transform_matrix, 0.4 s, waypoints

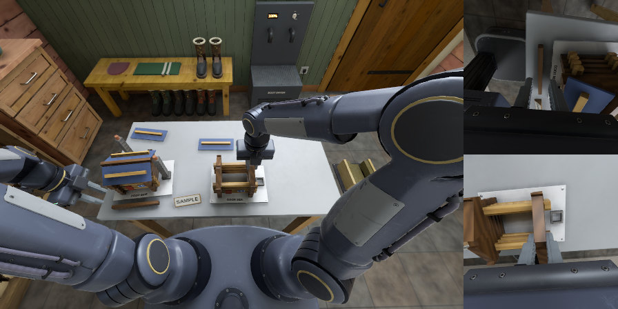R 358 -78 145, 0 0 -100, 0 -100 0, 16. L 268 426 121, 1 -34 -94, 100 2 0, 26. Base. Camera 42 0 693, 55 -1 -83, -2 -100 0
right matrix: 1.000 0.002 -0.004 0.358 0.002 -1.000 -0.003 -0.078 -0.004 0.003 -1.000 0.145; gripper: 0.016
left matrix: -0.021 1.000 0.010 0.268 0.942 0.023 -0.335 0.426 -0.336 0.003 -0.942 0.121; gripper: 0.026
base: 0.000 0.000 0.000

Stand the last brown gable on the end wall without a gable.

right matrix: 1.000 0.004 -0.004 0.359 0.004 -1.000 -0.004 -0.078 -0.004 0.004 -1.000 0.145; gripper: 0.000
left matrix: -0.087 0.996 0.033 0.264 0.935 0.093 -0.343 0.443 -0.345 0.001 -0.939 0.057
